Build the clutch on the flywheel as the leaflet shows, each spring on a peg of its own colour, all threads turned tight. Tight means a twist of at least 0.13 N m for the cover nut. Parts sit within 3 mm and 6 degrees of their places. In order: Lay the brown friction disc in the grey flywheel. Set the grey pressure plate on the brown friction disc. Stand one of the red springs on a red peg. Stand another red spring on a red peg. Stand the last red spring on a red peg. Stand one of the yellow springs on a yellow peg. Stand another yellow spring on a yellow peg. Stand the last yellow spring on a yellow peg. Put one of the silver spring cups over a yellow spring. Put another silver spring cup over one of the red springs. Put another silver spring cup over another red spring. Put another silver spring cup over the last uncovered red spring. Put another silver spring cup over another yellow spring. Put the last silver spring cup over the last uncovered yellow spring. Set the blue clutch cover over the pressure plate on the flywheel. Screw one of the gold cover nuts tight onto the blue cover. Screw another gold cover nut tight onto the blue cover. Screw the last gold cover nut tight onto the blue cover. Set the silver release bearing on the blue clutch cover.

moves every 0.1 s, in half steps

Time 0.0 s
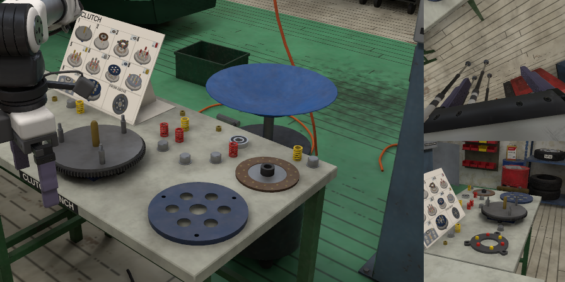C528 R439616429500600500558499418110e428573517

hold
B504498500
B514494500
B527488500
B540483500
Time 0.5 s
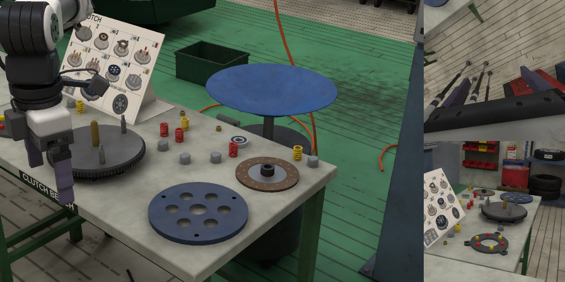C528 R447616430501600500558499418110e434572518

B549479501
B555476501
B556476500
B554477500
B548479500
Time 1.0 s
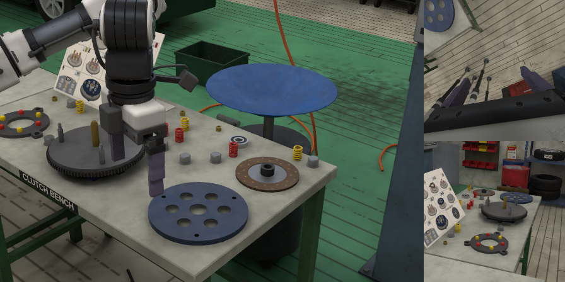C528 R478616437500600500558500418110e463573524

B539483501
B527488500
B513494500
hold
hold
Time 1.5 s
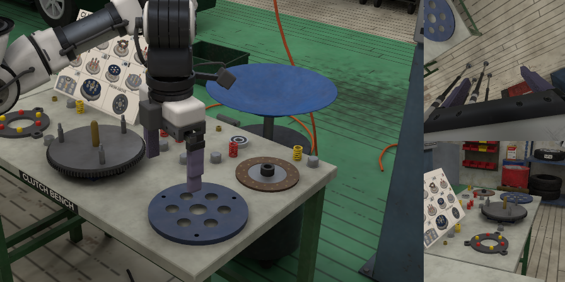C528 R488616439500600500558500418110e477573527

hold
hold
hold
hold
R504506512500500500460
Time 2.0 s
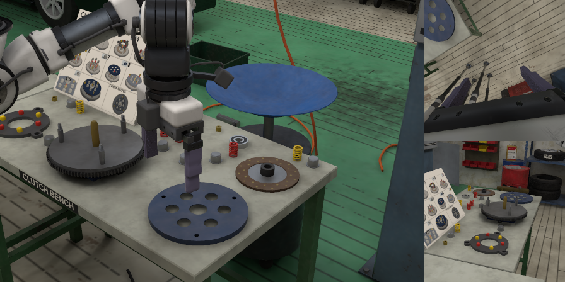C528 R488616439500600500558499418110e476573527

R512514531500500500460
R522528555500498500460
R529536575
R533542589500498500500
R536546597500496500461e460538579
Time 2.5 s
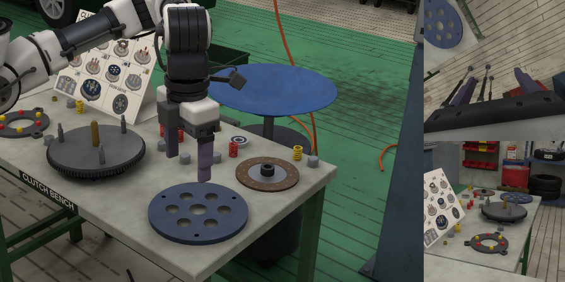C528 R495625457501600499559499419077e472580541

R536548597e457534572
R536546597500498500500e456534566
R536546597500496500500e453536562
R536546597e453532555
R538546596502496499500
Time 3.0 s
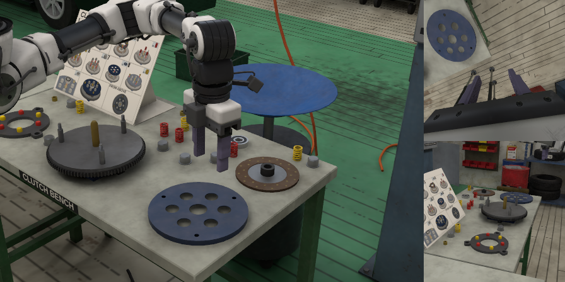C528 R504637483500600499562499421060e459589559

R538546596502496499500
R535546595500496500500
R535546595500496500500
R536546597500496500500e460524530
R538546596500496500500e466522524
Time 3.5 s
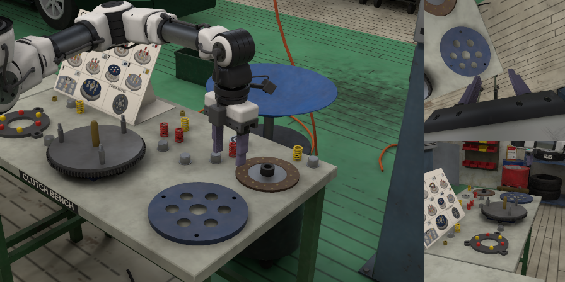C528 R513649509500600499565499424060e448598569

R538546596502496499500e469520519
R538546596502496499500e475524517
R538544596502496499500e480524514
R536544597500496500500e482520510
R535550595500496500500e487526506
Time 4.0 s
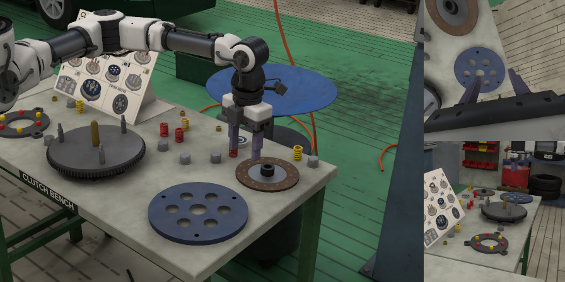C528 R523662535500600499567499426060e442604573

R538548596e492524503
R538546596502496499500e503522498
R538546596e508520494
R538546596502496499500e511516492
R540546594
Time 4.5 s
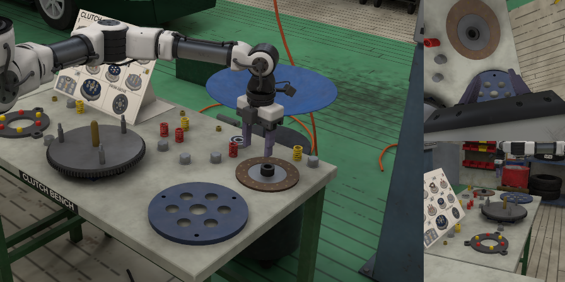C528 R532674561500600499570500428060e443610572

R538548596500496500500
R538548593
R534554583502498499500
R528558568
R518554539502498499500
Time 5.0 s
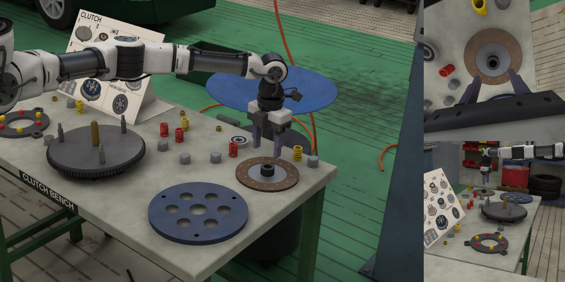C528 R540688582500600499571500429060e452617565

R509540513e511512485
R504522499
hold
hold
hold
hold
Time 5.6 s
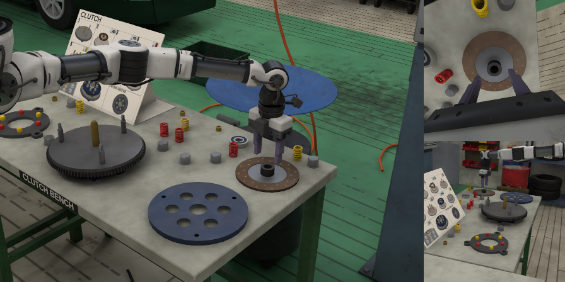C528 R541692583500600500571500430060e454619563

R503510500
R504522499
R504540499
R503550500
R502546499
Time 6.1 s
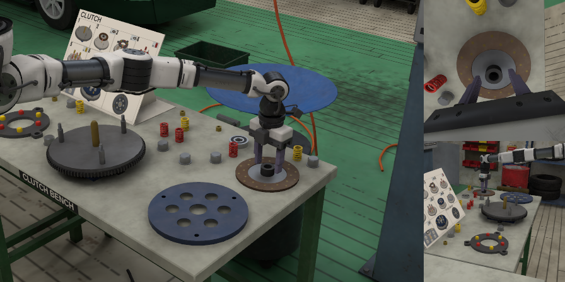C528 R541701583500600500571500430060e456623560

R502530499
R500516500
hold
hold
R500498500500500500468
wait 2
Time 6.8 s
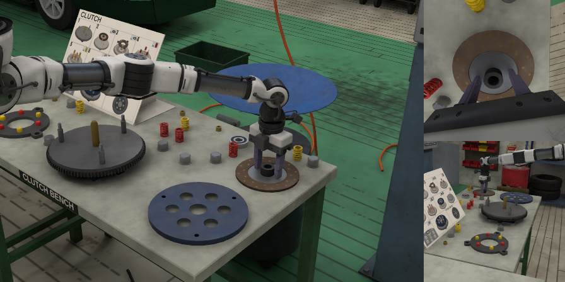C528 R542704583500600500571500430060e457625559

hold
hold
hold
hold
hold
R502488499
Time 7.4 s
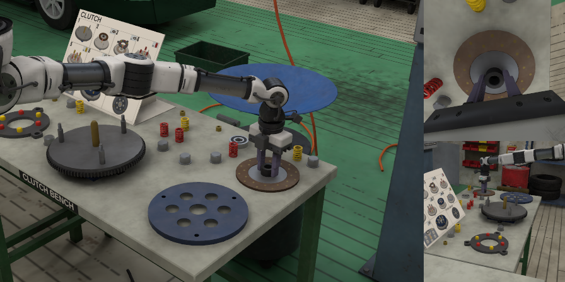C528 R541704583500600500571500430038e457625559

R500470500
R492440503500498497500e476468532
R477420506500494497500e459456546
R450420509500490500500
R422434511498484501500
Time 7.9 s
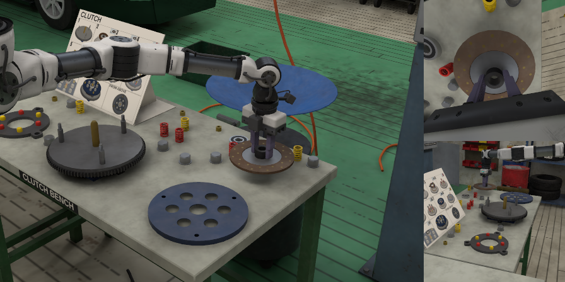C528 R535689584501600500575500434038e449618567

R404450514498480501500
R400460514498480501500
R399466513500480500500e399480544
R397468514500478500500
R396470515498476501500
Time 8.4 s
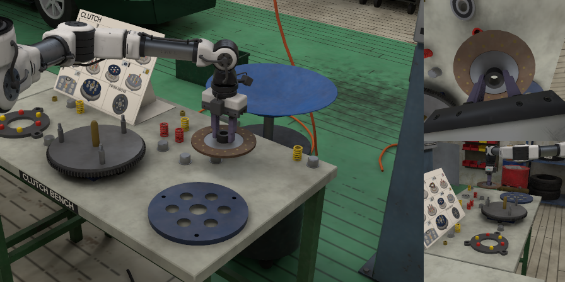C528 R508680587501600500586499449038e421613580

R396470515498476501500
R397470514498476501500e400486514
R398470515500476500500e401480509
R398470515500478500500e403484502
R397470514498478501500e402486496
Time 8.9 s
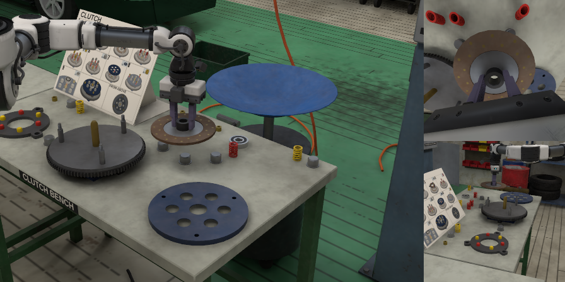C528 R482673590501600500595499468038e394610583

R397470514498478501500e400484490
R397472514500480500500e401484484
R403474515500482500500
R413480512500486500500
R438490509500490500500
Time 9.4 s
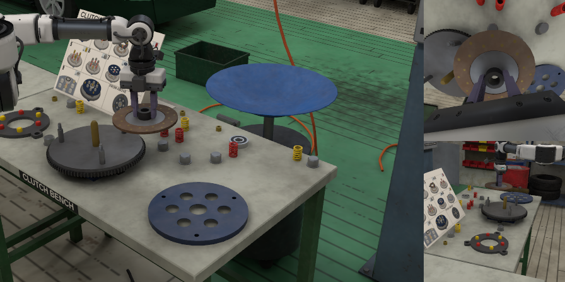C528 R457668594501600500599499484038e369607579

R463502504
R484506502
hold
hold
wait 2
R487496502
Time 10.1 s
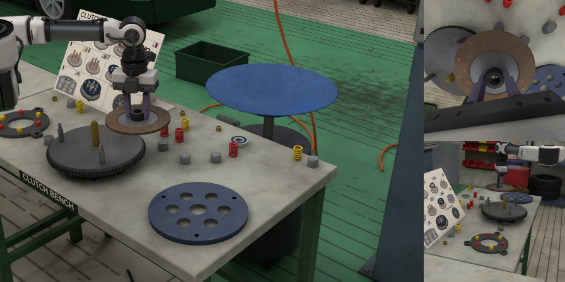C528 R454669594501600500599499485038e365608577

R467496506
R438496509
R418498512
R403500515500500503500e424492458
R398502515e425494453
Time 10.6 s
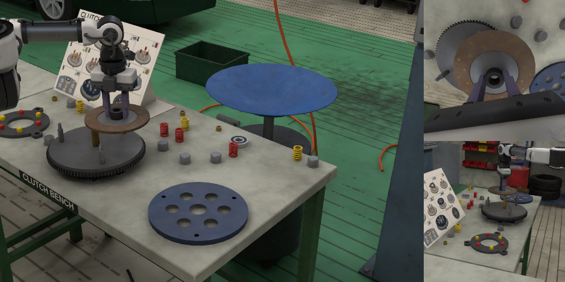C528 R437670596500600500599500485038e350608570

R414512514e437504456
R438526509e457510467
R469538505e477518482
R488542501e493520493
R499544498e503518500
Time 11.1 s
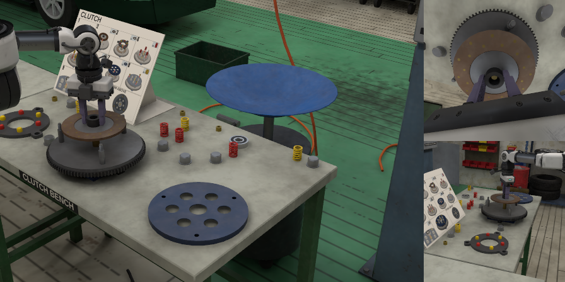C528 R423678599500600500599500485038e341612563

R500546497e502524499
R500546497e506524501
R500544497e506520501
R500538497e506520501
R500534497500500500514e502516499
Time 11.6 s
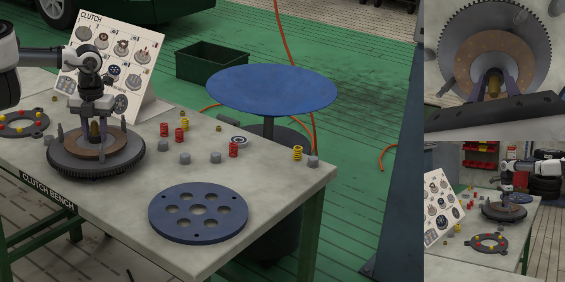C528 R423690599499600500599501485038e342618563

R500520497
hold
hold
hold
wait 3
R501488502
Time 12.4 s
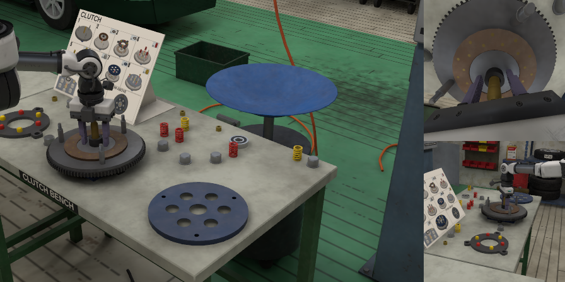C528 R423692598500600500599500485051e342619562

R501470502
R500440500
R497418502500500500494
R485414510e487454495
R470426524e483456490
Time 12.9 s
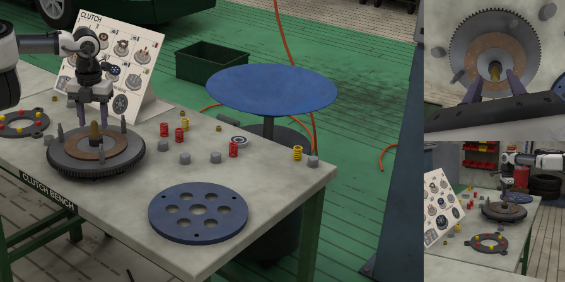C528 R422677599500600500599500485052e340611562

R447462542e477476482
R427498556e473496475
R416518564e470508472
R414522565e477506477
R416522564500500500500e482506481
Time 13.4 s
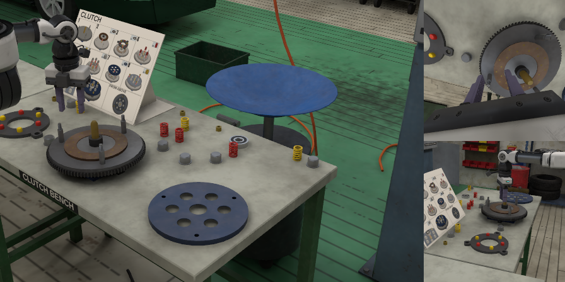C528 R403674613500600500599500485046e334609556

R417520566e488508486
R418520565e495510493
R416522564e498510497
R416522564e501506502
R416522564e506510505
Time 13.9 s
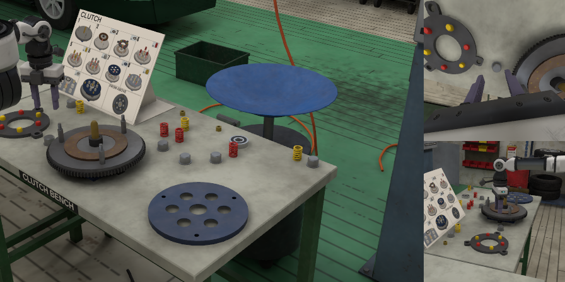C528 R380680630500600499599500485046e332612555

R417520566e514510512
R417522566502500499500e518512515
R418526565e524518520
R421532561e530520525
R437548549e535524529
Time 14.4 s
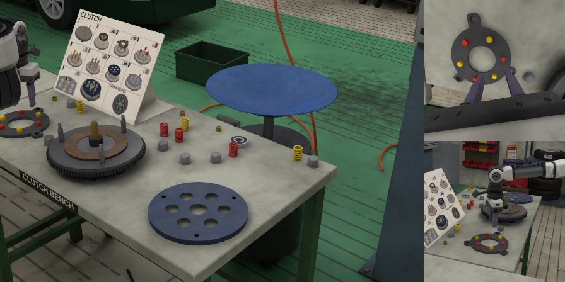C528 R358687646501600499599499485046e338616560

R457560536e534528525
R479554519
R496538508
R501520502
hold
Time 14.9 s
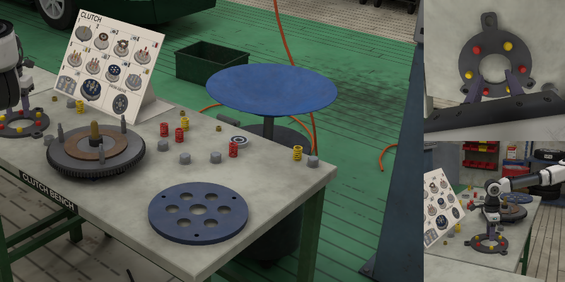C528 R352698651501600500599499485046e344621563

hold
hold
hold
R503506500
R503516500
R504528499
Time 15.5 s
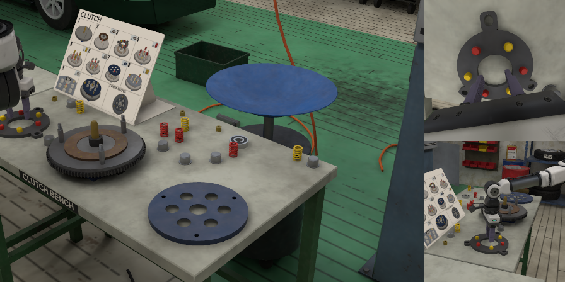C528 R352700651500600500599500485046e344622564

R503534500
R503530500
R501520502500500500528
R500510500
R500506500
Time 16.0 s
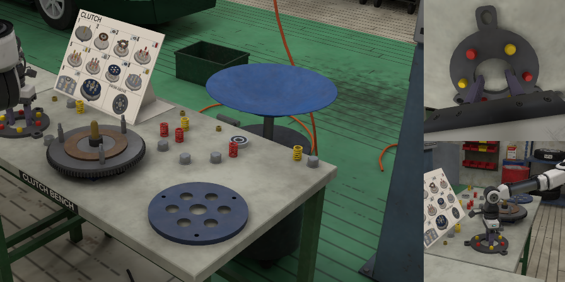C528 R352706651501600500599499485046e346626564

hold
hold
hold
hold
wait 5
R499492498
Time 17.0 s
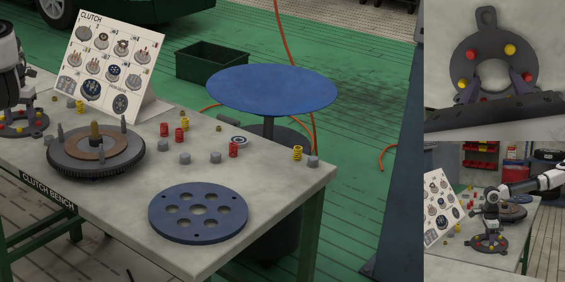C528 R353706651500600500599500485061e346626564

R499478498
R499448498
R501416502e480452497
R508392497500502500500
R518390485500506500500
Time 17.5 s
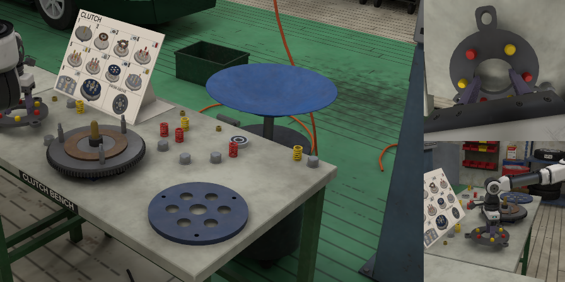C528 R353694651500600499599500484061e342619563

R543402467502510499500
R563422451500512500500e463458472
R579440442500514500500e469466473
R583452437500514500500e476470480
R584460436502516499500e481476484
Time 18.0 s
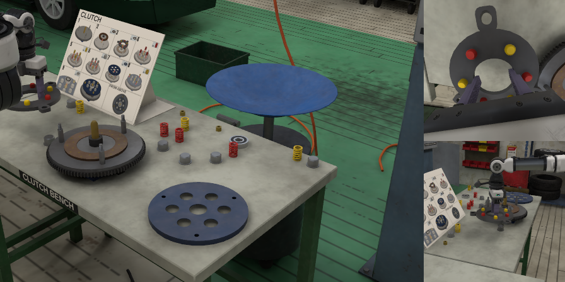C528 R370677639500600500597500474061e334610556

R586464435500516500500
R588468433499516498500
R588472433499516498500
R588474433499516498500e501488502
R589474432502518499500e510484510
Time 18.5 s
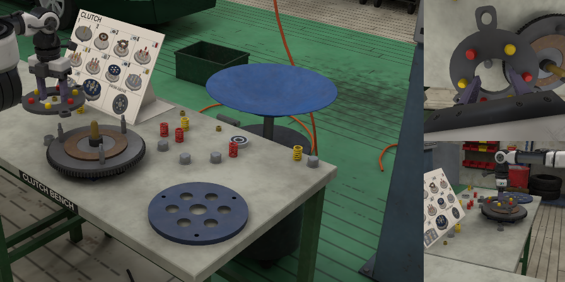C528 R392671622500600499592500460061e332607555

R589474432502516499500e511484512
R588476433499516498500e519486521
R588476433499514498500
R586480435499514498500
R573502444500512500500
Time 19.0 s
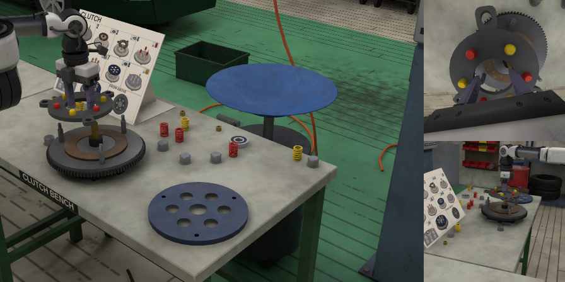C528 R415668604500600500586500448061e337605560

R556524458500508500500
R530530476
R511522492499502498500e505510504
R500508500
R499498498
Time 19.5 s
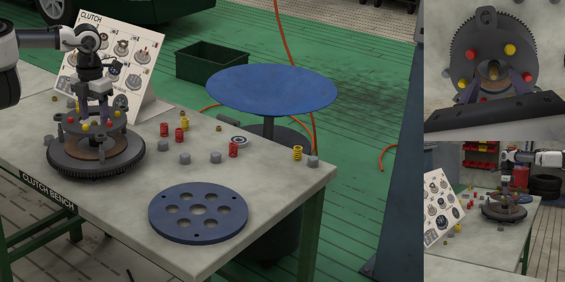C528 R423676599500600499583499445061e341609563

hold
hold
hold
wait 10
R498500501
R498512501
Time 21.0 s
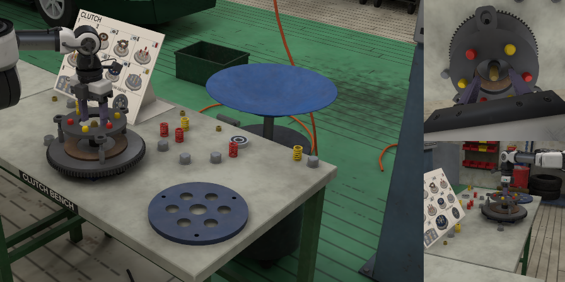C528 R423678599500600499583499445061e341610563

R498518501
R499518498502500499500
R499518498
R499518498
R500518500e501502502
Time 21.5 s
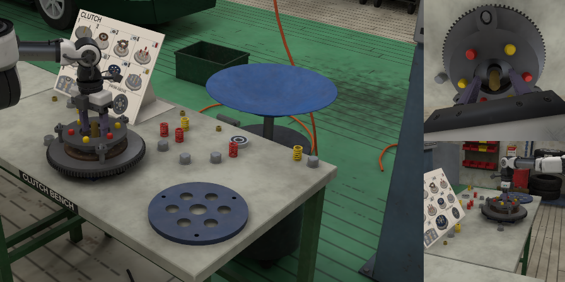C528 R423686599501600500583500445061e341615562

R500518500
R500518500
R500520497
R500516497
R499510498
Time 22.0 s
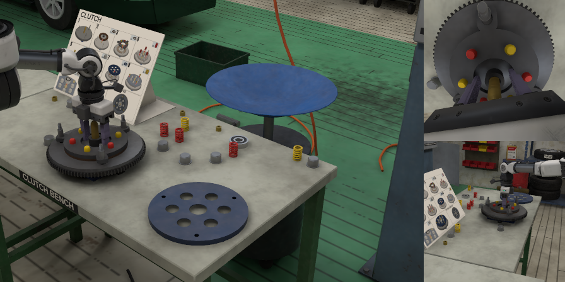C528 R423692599501600500583500445061e342617563

R499506498
hold
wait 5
R499506498500500500490
hold
hold
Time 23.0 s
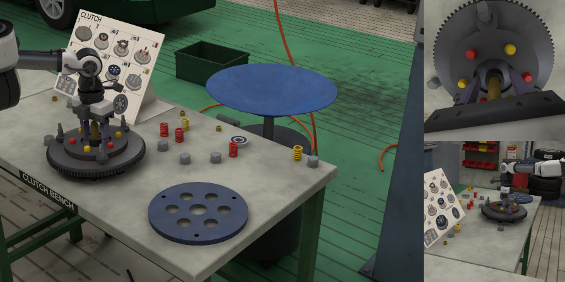C528 R423692599501600500583500445056e342618563

hold
R500502500
hold
hold
R500488500
R500470500
